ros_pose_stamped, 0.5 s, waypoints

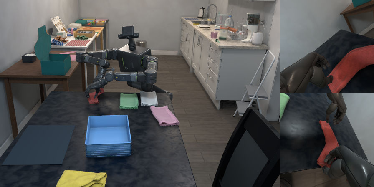R 445 -27 781, -14 -2 -99, 98 14 -14, 12, tips 16 34 124, 21 60 125, 4 62 125, -12 59 122, -28 61 109. L 636 83 812, 14 -16 -98, -65 73 -21, 29, tips 15 -25 124, 21 -69 125, 4 -69 125, -12 -69 122, -28 -71 109. Base. Camera 1905 1647 1632, -71 -60 -37, -65 76 2
right_pose: {position: {x: 0.4448, y: -0.0272, z: 0.7815}, orientation: {x: -0.652, y: -0.755, z: 0.055, w: 0.047}}
right_gripper: {position: 0.0123}
right_thumb: {thumb_x: 0.0156, thumb_y: 0.0340, thumb_z: 0.1237}
right_index: {index_x: 0.0211, index_y: 0.0603, index_z: 0.1251}
right_middle: {middle_x: 0.0038, middle_y: 0.0623, middle_z: 0.1247}
right_ring: {ring_x: -0.0124, ring_y: 0.0589, ring_z: 0.1216}
right_little: {little_x: -0.0278, little_y: 0.0608, little_z: 0.1094}
left_pose: {position: {x: 0.6363, y: 0.0835, z: 0.8115}, orientation: {x: -0.354, y: 0.929, z: -0.098, w: 0.037}}
left_gripper: {position: 0.0286}
left_thumb: {thumb_x: 0.0153, thumb_y: -0.0251, thumb_z: 0.1240}
left_index: {index_x: 0.0213, index_y: -0.0687, index_z: 0.1252}
left_middle: {middle_x: 0.0041, middle_y: -0.0687, middle_z: 0.1255}
left_ring: {ring_x: -0.0125, ring_y: -0.0692, ring_z: 0.1216}
left_little: {little_x: -0.0279, little_y: -0.0713, little_z: 0.1089}
base: {forward: 0.0000, left: 0.0000, turn_left: 0.000}

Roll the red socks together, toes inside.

right_pose: {position: {x: 0.4507, y: -0.0256, z: 0.7850}, orientation: {x: -0.640, y: -0.741, z: 0.154, w: 0.134}}
right_gripper: {position: 0.0055}
right_thumb: {thumb_x: 0.0147, thumb_y: 0.0368, thumb_z: 0.1241}
right_index: {index_x: 0.0211, index_y: 0.0565, index_z: 0.1253}
right_middle: {middle_x: 0.0038, middle_y: 0.0572, middle_z: 0.1248}
right_ring: {ring_x: -0.0133, ring_y: 0.0573, ring_z: 0.1216}
right_little: {little_x: -0.0278, little_y: 0.0590, little_z: 0.1094}
left_pose: {position: {x: 0.6363, y: 0.0833, z: 0.8115}, orientation: {x: -0.354, y: 0.929, z: -0.098, w: 0.037}}
left_gripper: {position: 0.0288}
left_thumb: {thumb_x: 0.0152, thumb_y: -0.0251, thumb_z: 0.1239}
left_middle: {middle_x: 0.0041, middle_y: -0.0688, middle_z: 0.1254}
left_ring: {ring_x: -0.0124, ring_y: -0.0692, ring_z: 0.1215}
left_little: {little_x: -0.0279, little_y: -0.0715, little_z: 0.1089}
base: {forward: 0.0001, left: -0.0001, turn_left: 0.000}
